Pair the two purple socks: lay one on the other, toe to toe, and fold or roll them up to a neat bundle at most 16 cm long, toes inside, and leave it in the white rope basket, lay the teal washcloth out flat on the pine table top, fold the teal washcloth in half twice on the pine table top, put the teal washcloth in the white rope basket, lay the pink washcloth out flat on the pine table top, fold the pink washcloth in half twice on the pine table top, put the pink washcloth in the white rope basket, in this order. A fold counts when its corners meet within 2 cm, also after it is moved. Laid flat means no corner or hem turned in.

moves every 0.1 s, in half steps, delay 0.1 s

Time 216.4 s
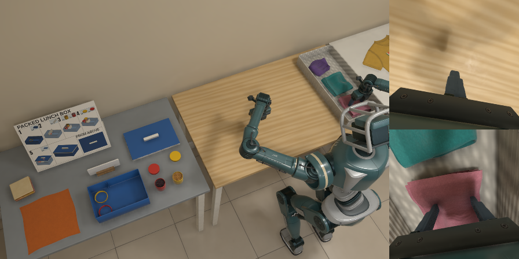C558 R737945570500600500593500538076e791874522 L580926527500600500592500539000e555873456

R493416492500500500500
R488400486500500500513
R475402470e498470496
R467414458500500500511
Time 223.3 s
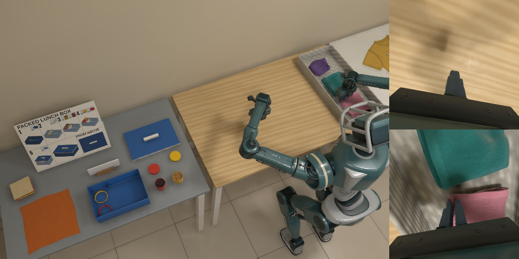C558 R718946578508600503593491535007e772869536 L580926527500600500592500539000e555873456

hold
hold
R504492498499500504500
R504480495495500509500
R502472494494500511500
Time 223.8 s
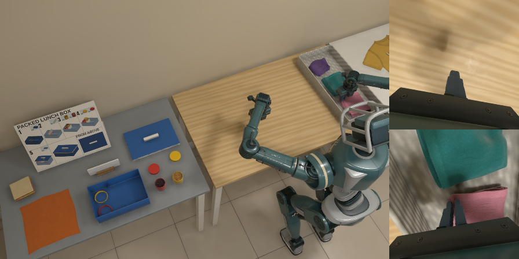C558 R718945578506600503594494535006e773869536 L580926527500600500592500539000e555873456

R499470494497500510490
R498480496
hold
R500500500
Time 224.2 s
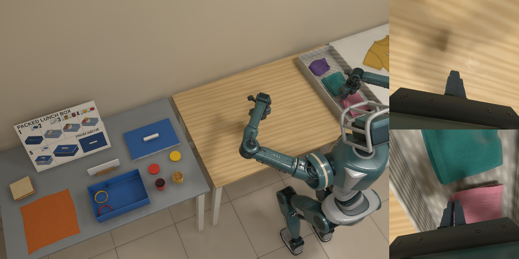C558 R718940577500600501594500535004e777868533 L580926527500600500592500539000e555873456

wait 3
R498512496499500502500
R498524493498500503500
R499530494497502508500
R498526499498502509511
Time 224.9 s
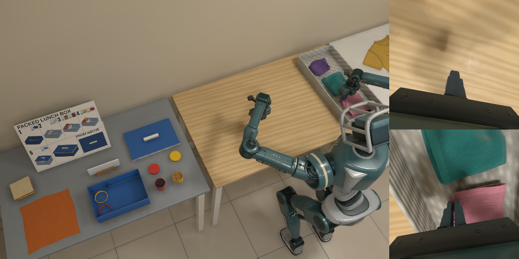C558 R718943576499600499594501535004e777870533 L580926527500600500592500539000e555873456

R496516499497500508500
R491508495498498506521
R488504496498500506500
R487502494
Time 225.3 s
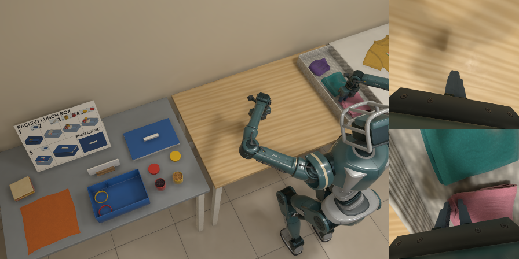C558 R717946576493600498594507535027e778872533 L580926527500600500592500539000e555873456

R491504495499500502500e496494502
R494500498499498502508
R497482498500500497500
R501464496502500494515
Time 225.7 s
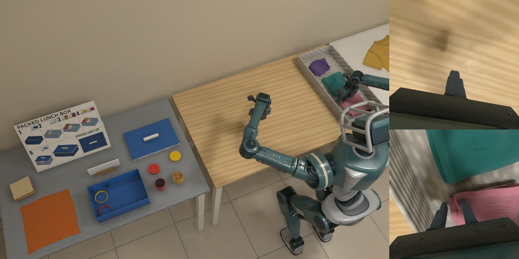C558 R715945575492600497593509535037e777870533 L580926527500600500592500539000e555873456

R507446491503500492500
R514438486503500492515
R515446484502500491500
R514460486501500493500
